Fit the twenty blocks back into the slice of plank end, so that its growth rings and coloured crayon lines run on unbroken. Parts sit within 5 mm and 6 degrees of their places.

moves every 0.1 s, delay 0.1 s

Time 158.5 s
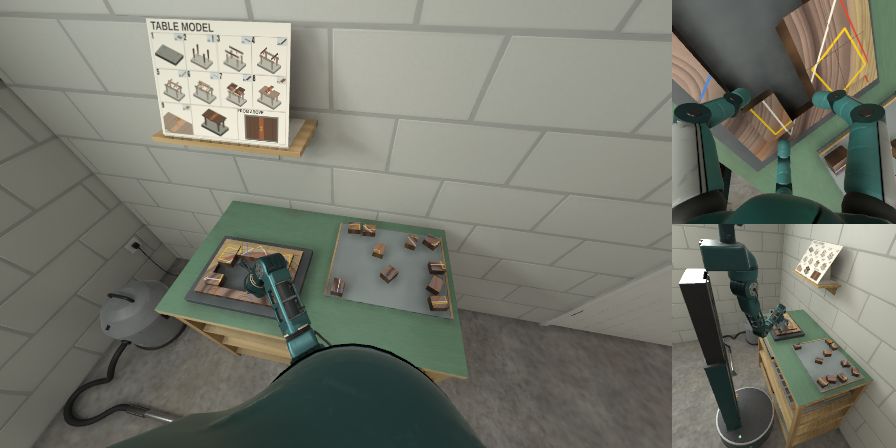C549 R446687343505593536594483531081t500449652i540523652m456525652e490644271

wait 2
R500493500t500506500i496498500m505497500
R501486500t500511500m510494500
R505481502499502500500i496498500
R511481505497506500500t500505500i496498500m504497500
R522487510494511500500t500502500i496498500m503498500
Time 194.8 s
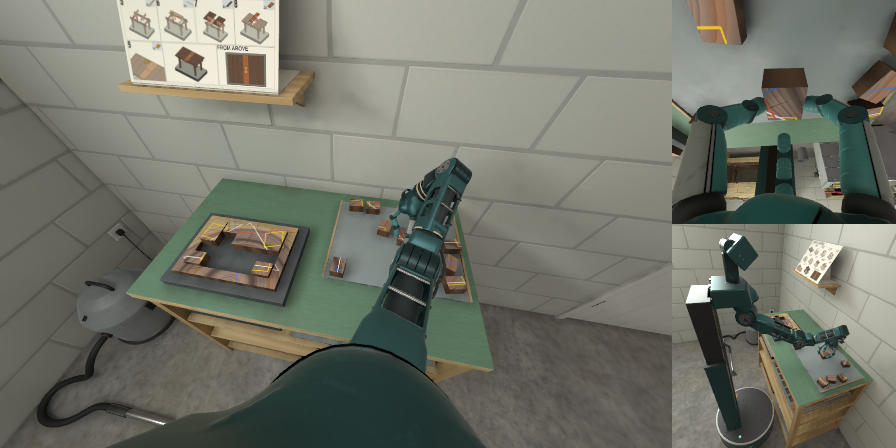C549 R555641366497597476573486434052t500469652i529517653m467519653e540601313

R456485545515470491500
R450487544516466490500
R447491542515464489500
R444494539515461488500
R443497536514460487500
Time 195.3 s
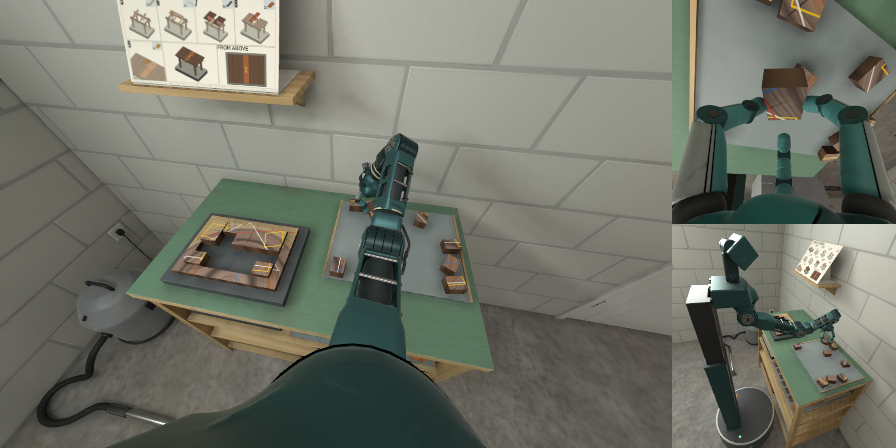C549 R531635389521597508597481483052t500469652i529517653m467519653e522598321

R441500531513458487500
R439501528513457487500
R437502524513456487500
R437502520513455486500
R436502515512454486500
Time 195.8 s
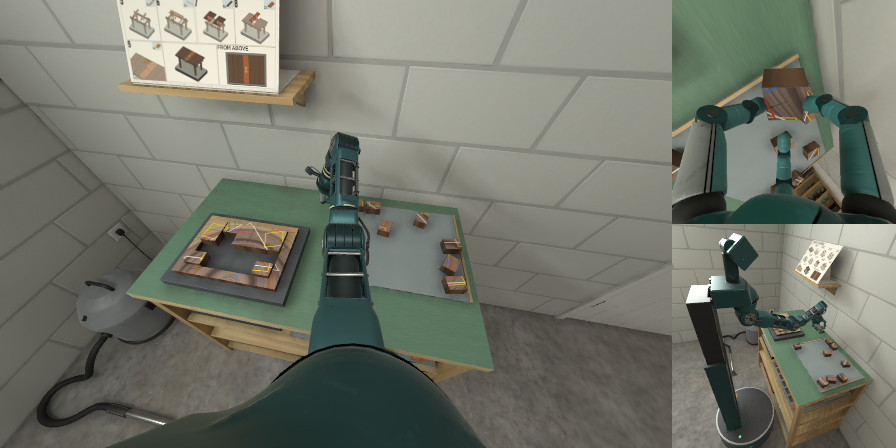C549 R496635405520584551572452551052t500469652i529517653m467519653e502599322

R436501511511453485500
R437501506510453485500
R439500501509453485500
R440499496508453485500
R441498492508453485500
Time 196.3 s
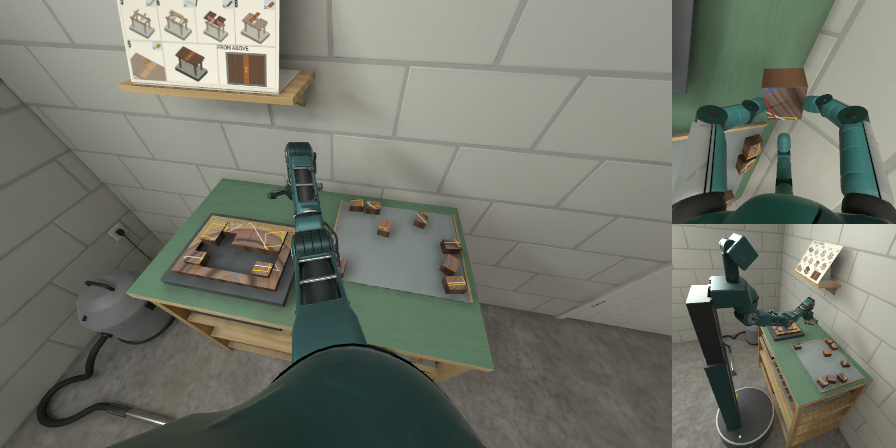C549 R467636407493573568509433573052t500469652i529517653m467519653e487601320

R442498487507452484500
R444497482506453484500
R446497478506453484500
R448497475506453484500
R451498472505453483500
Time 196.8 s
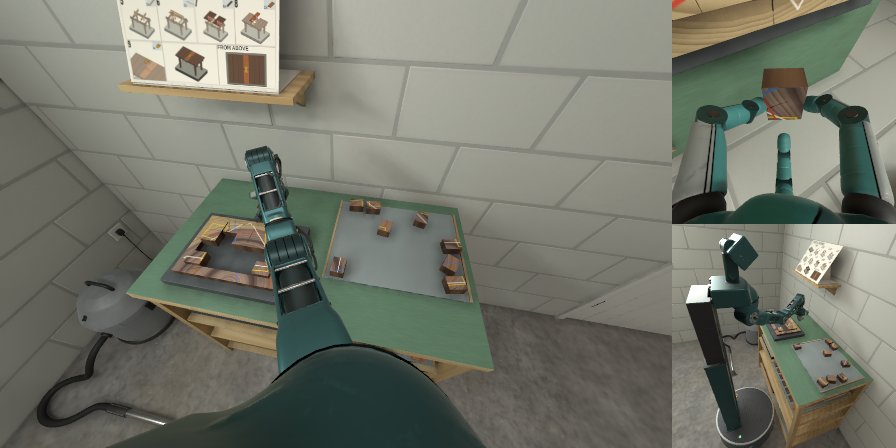C549 R438635398459573555437434541052t500469652i529517653m467519653e474601315

R453498469505454483500
R455500466505454482500
R457502464506454482500
R460503463506454482500
R464504462505455482500
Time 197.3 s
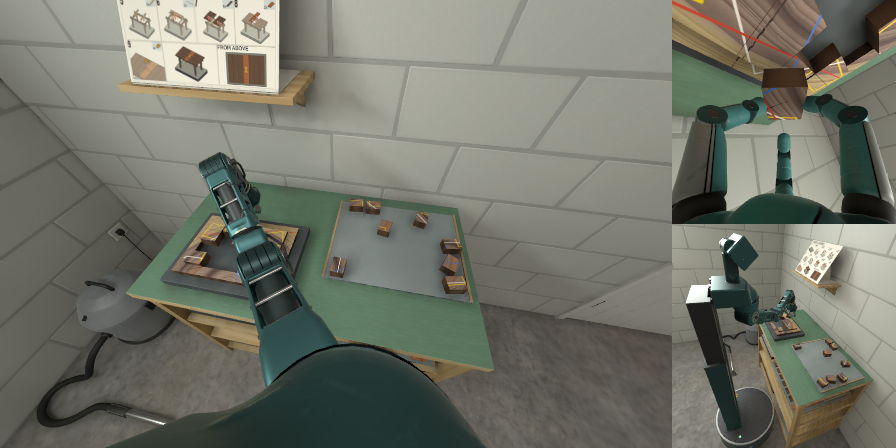C549 R415635380451584524414459470052t500469652i529517653m467519653e462601308

R469504466505460483500
R475505471505466486500
R483507478503475490500
R489508485502483493500
R495509493
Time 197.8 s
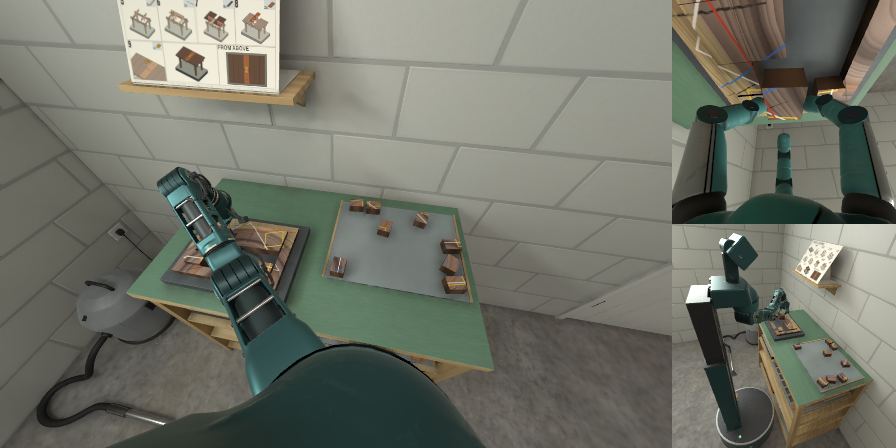C549 R403639365464593506437481425052t500469652i529517653m467519653e454603302

R499508497501497499500
R501505500
hold
hold
hold
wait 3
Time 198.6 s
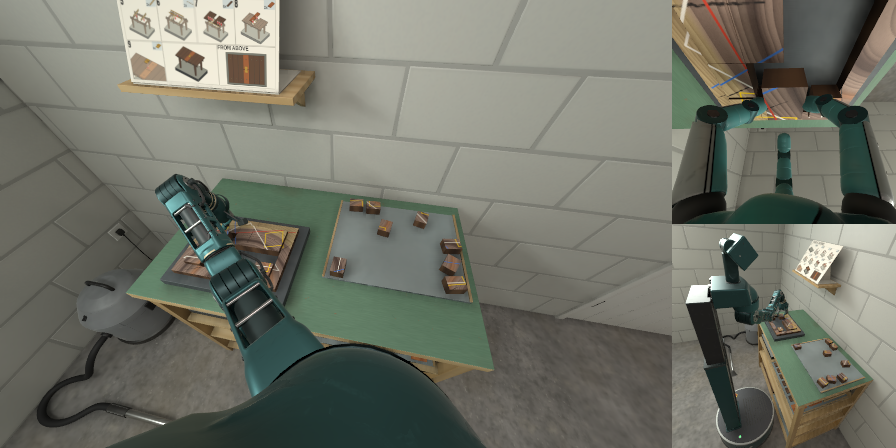C549 R403641365464593506437481425052t500469652i529517653m467519653e454604301

R500501500499500499500
R499504500498499499500
R499510501499499499500
R500516501
R501519500
R500518499
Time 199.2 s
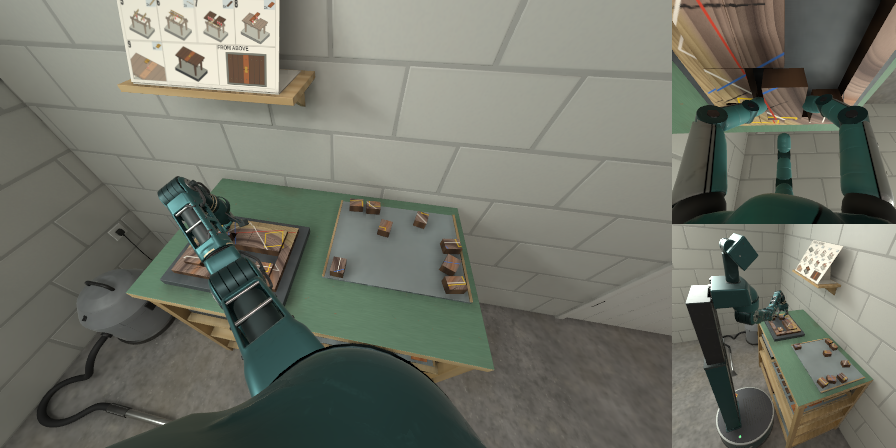C549 R403646365466594505438481424052t500469652i529517653m467519653e454604301

R500514499
R500509500
hold
R500502500
hold
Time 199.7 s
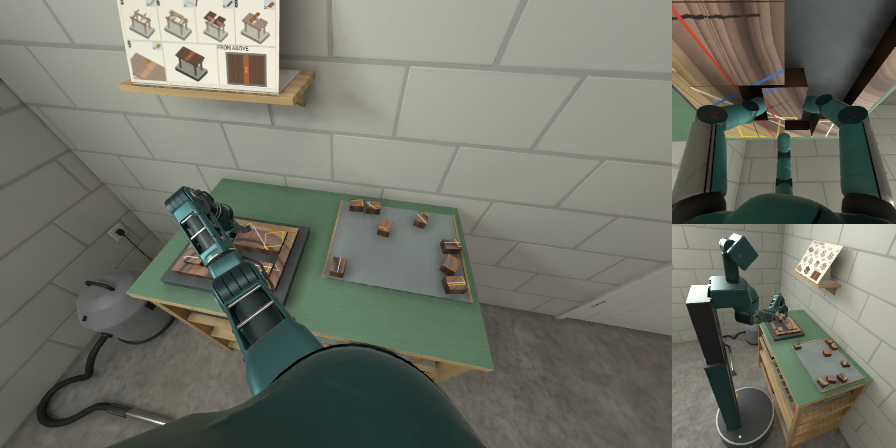C549 R403651365465594505438481424052t500469652i529517653m467519653e455606300

R500500500
hold
hold
Rt500490500i506503500
Rt500486500i509505500
Rt500486499i510506500
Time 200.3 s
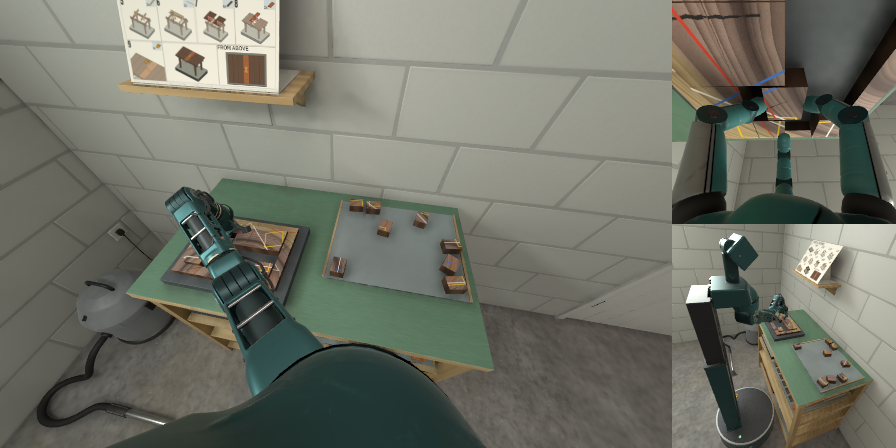C549 R403651365465594505438481424055t500465652i530517653m467519653e455605300

Rt500494500i505503500
Rt500498501i499499500
Rt500503502i496498500
Rt500508502i496498500
Rt500510501i497498500
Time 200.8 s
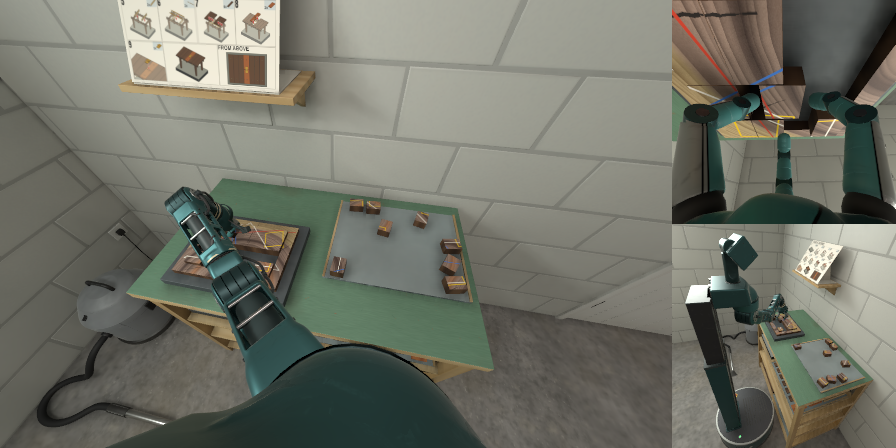C549 R403651365465594505437481424062t500461653i535520653m467519653e455605301

Rt500506500
Rt500498499i500500499
Rt500495499
Rt500495499
R500500500501500500500t500497500
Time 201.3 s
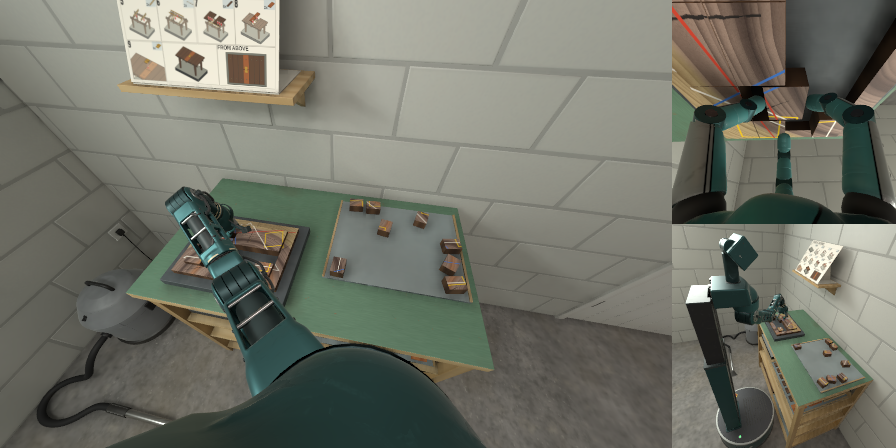C549 R403651365465594505438481424058t500464653i533519653m467519653e455605301

R498497498510500498500
R497495495520500496500t500499500
R496494492523500496500t500498500
R497495494520500497500t500499500
R500497503512500498500
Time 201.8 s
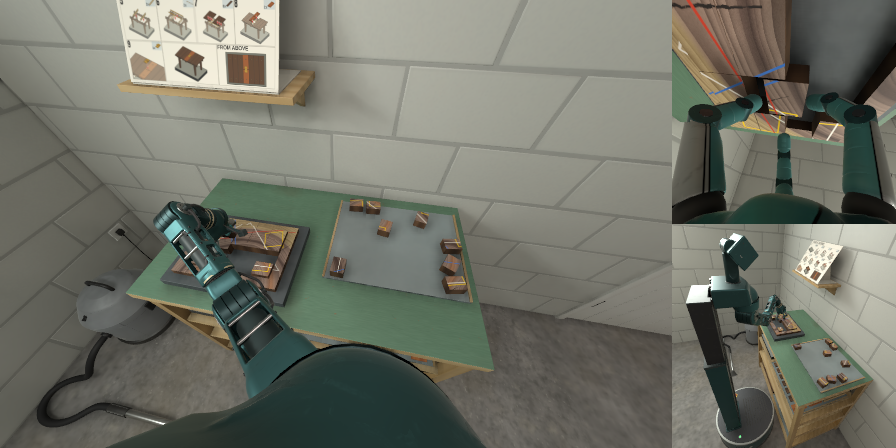C549 R402649364470590531437505422061t500461653i533519652m467519653e455617290

R503500512
R503500516
R502500513
R502499509
R502499505
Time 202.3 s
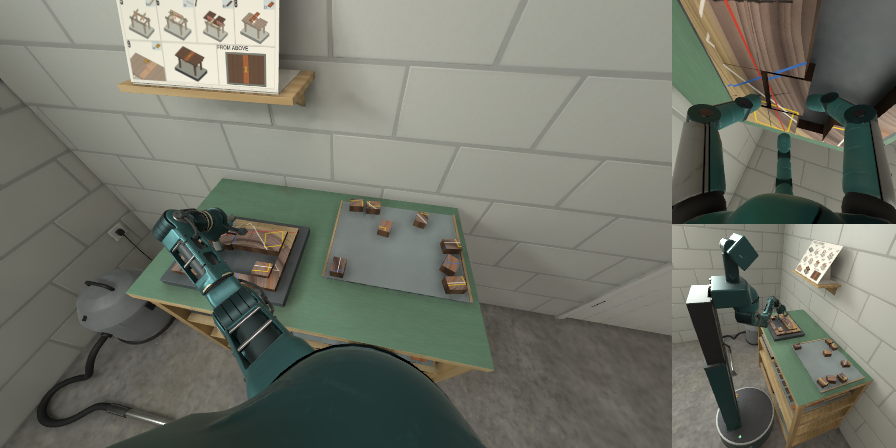C549 R403649369471589534437509423061t500461653i533519652m467519653e455615292

R501500503
R500500500
R499500495
R498500490
R498500491
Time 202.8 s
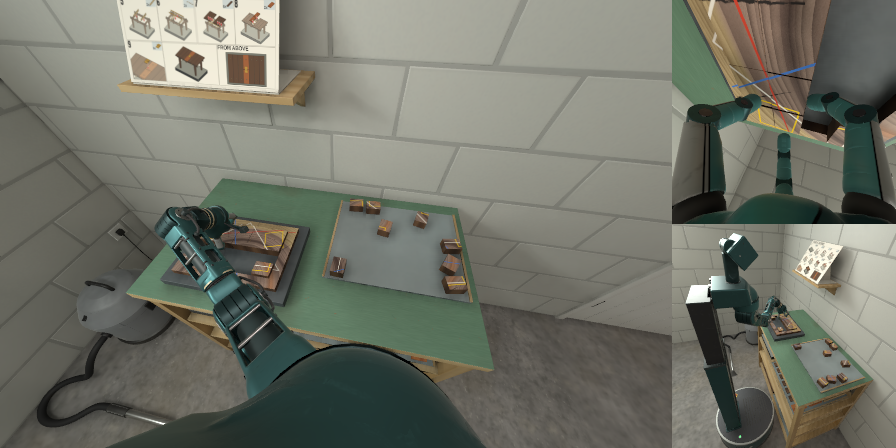C549 R403648369471589534437509423061t500461653i534519652m467519653e455616291

hold
hold
R501501500
hold
R500499500t500499500i501500500m499501500
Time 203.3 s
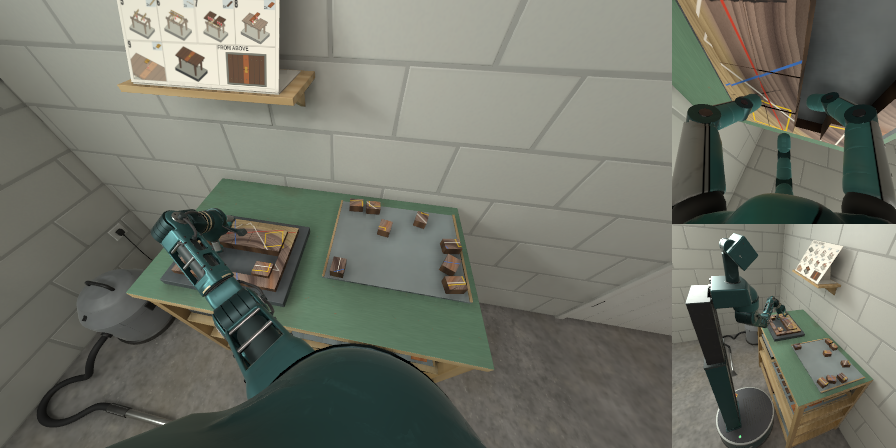C549 R402648368471589534437509423061t500461653i534519652m467519653e455616291

R500493500
R500486501
R503481502500503502500
R506480505499506504500
R513486511497514508500
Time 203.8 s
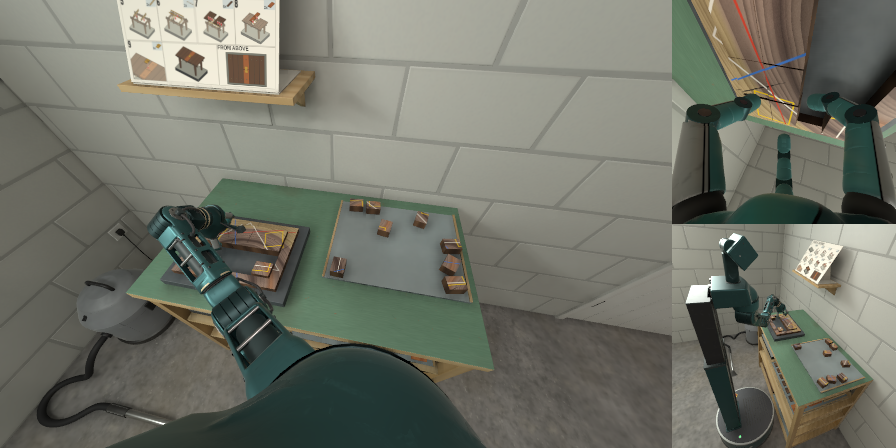C549 R403643368470589535435508424063t500460653i534520652m466520653e454614292

R519494518496522512500
R528500525495531517500
R535501530495538520500
R541501532496543521500
R544501531498545521500
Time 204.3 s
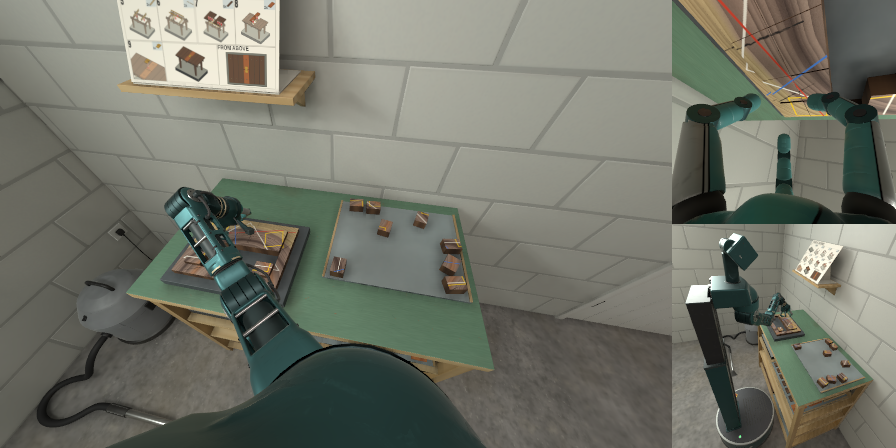C549 R418640381467582547407478472063t500460653i534520652m466520653e459611300

R547500531500546520500
R549498530501546519500
R551497529503546518500
R553495528505546518500
R554494526506546517500
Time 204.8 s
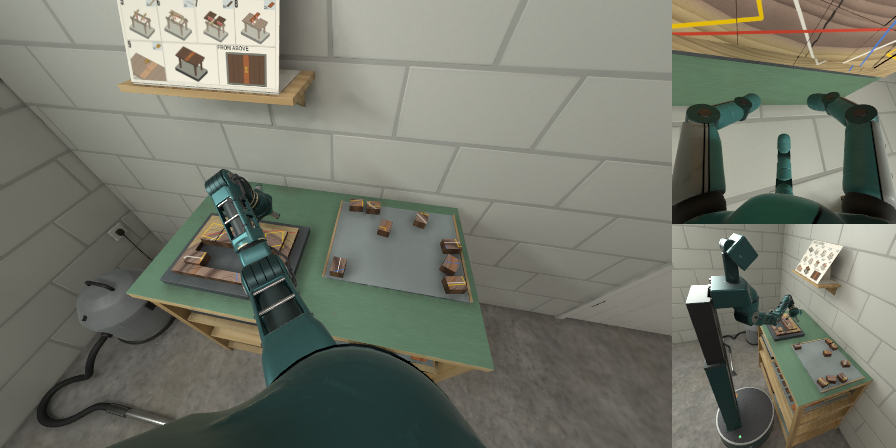C549 R441640396485572568422450537063t500460653i534520652m466520653e468607309

R555493524507546517500
R556492521509546517500
R557491519511546516500
R558489517512546516500
R557488515513546517500
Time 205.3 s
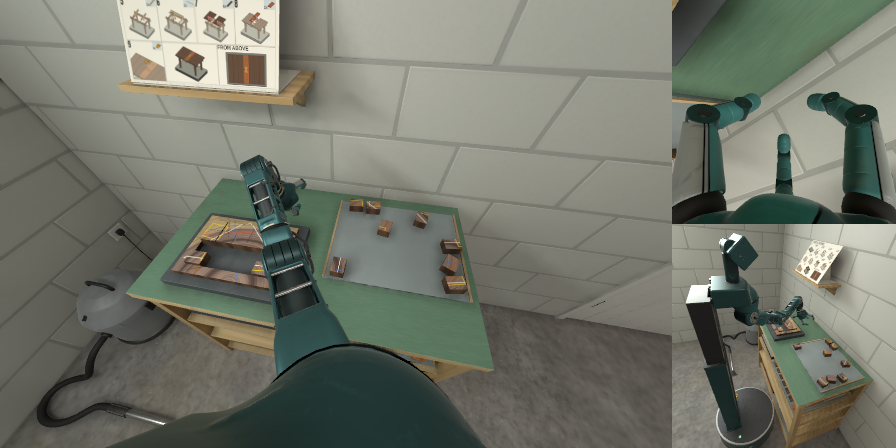C549 R470635407525562574487426566063t500460653i534520652m466520653e478601317

R556488512514545518500
R555488511515544518500
R555487509516544518500
R553487507517543519500
R552487506518543520500
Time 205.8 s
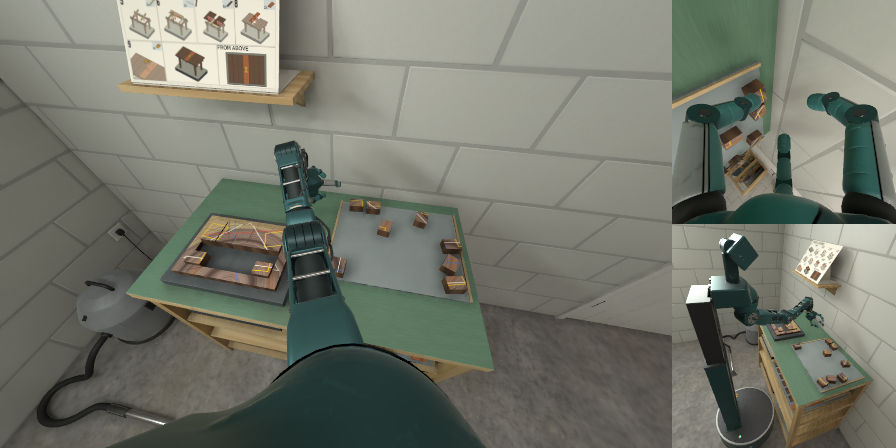C549 R503628413561559553557421522063t500460653i534520652m466520653e489595323

R551487506518542520500
R549486505518541521500
R548486504519541521500
R548487504519540522500
R546488504519538522500
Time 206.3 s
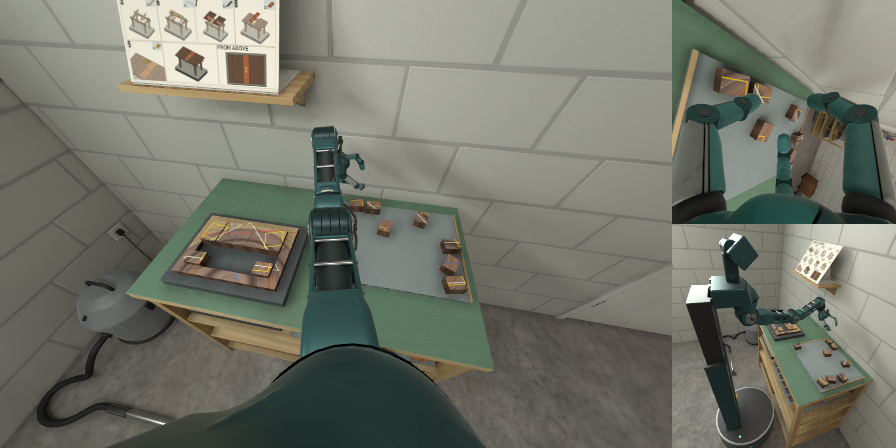C549 R528622414566571525571452449063t500460653i534520652m466520653e503587327

R540489504517533520500
R532490503515527517500
R522493502510518512500
R513496502507511507500
R506498501503505503500
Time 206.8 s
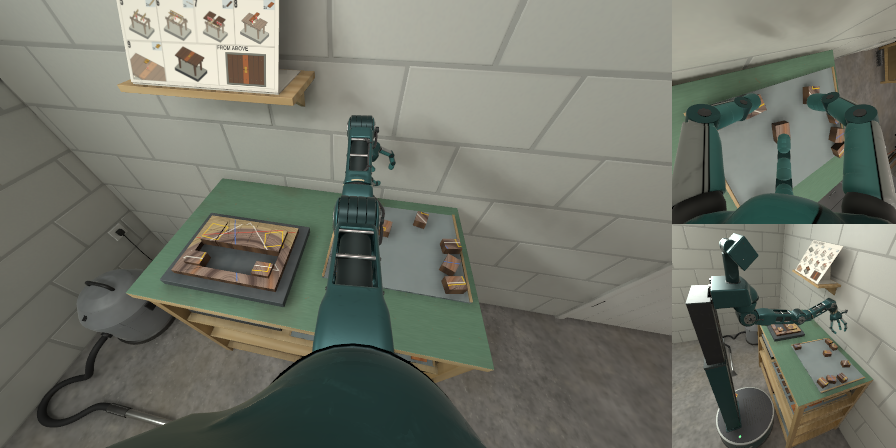C549 R542618416554583516550484415063t500460653i534520652m466520653e513582328

hold
hold
hold
R500502500
R500507500e499508500
R500515500e500516500
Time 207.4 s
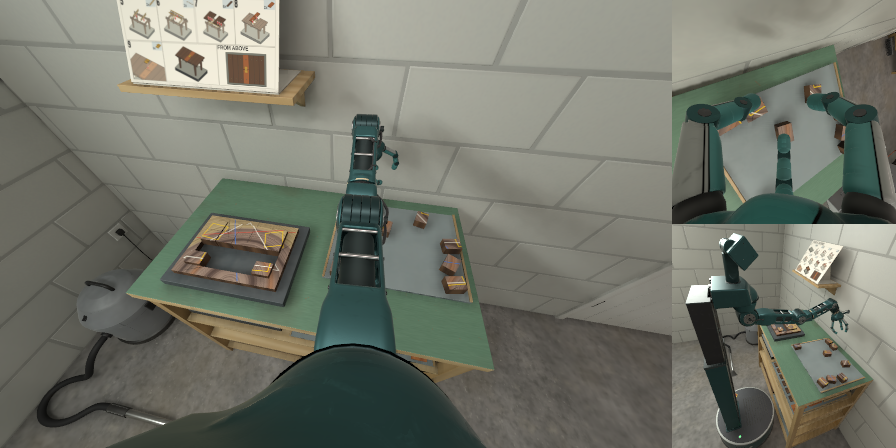C549 R543618416553583516549485414063t500460653i534520652m466520653e514582327

R500522500e500524500
R500527500e500526499
R500529500e499527499
R500526500e499525500
R500524500e500524500
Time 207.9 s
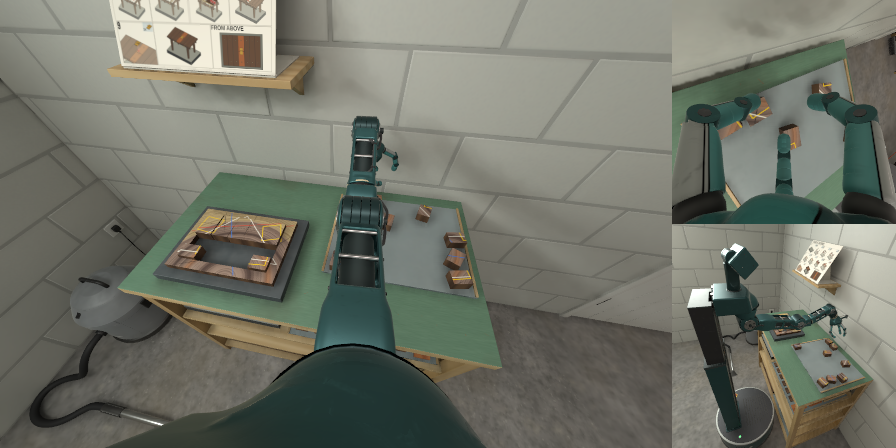C549 R543620416553583516549485414063t500460653i534520652m466520653e514583327

R500524500e500524500
R500523500e500524500
R500523500e500524500
R500520500e500522500
R500514500e500517501
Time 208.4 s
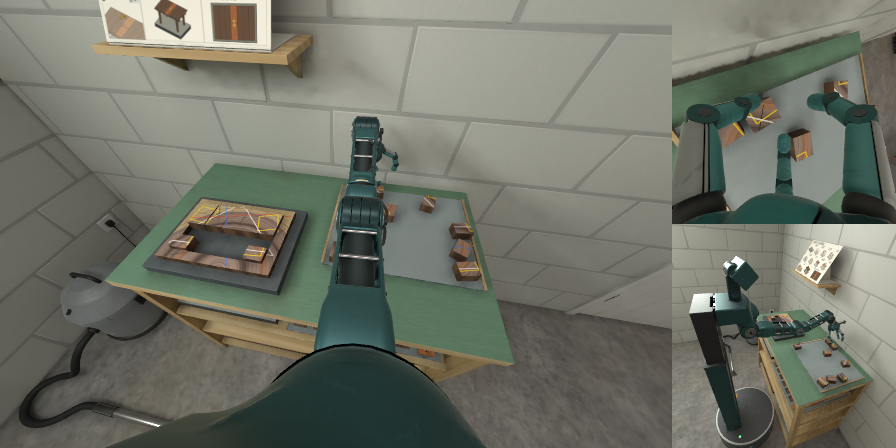C549 R543620416553583516549485414063t500460653i534520652m466520653e514584327

hold
hold
hold
hold
hold
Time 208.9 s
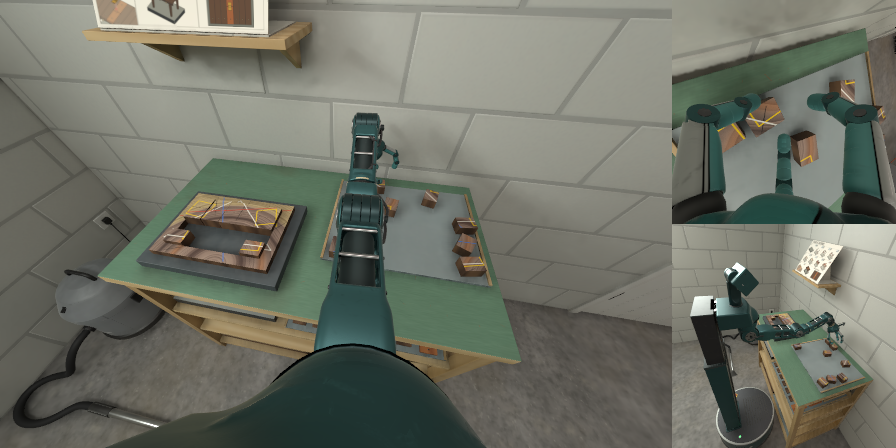C549 R543618416553583516549485414063t500460653i534520652m466520653e514582328

R500508500
R500513500
R500513500
R500507500
hold
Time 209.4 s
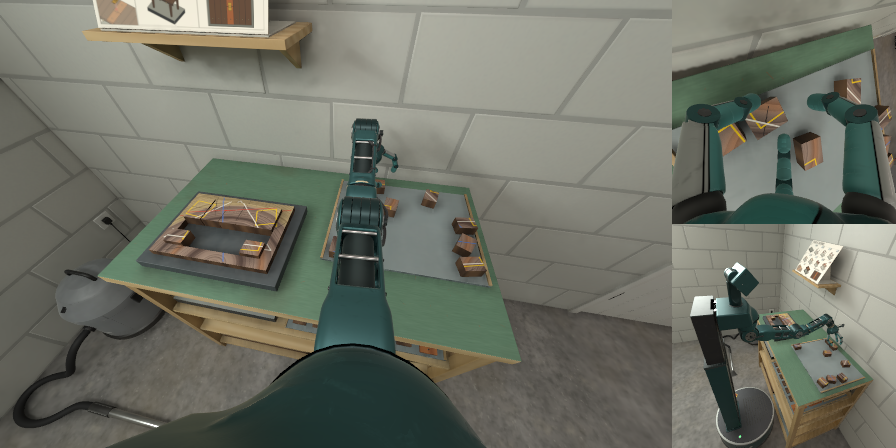C549 R543622416553583516549485414063t500460653i534520652m466520653e513584327

R500501500
hold
hold
hold
R500507499
R500514499
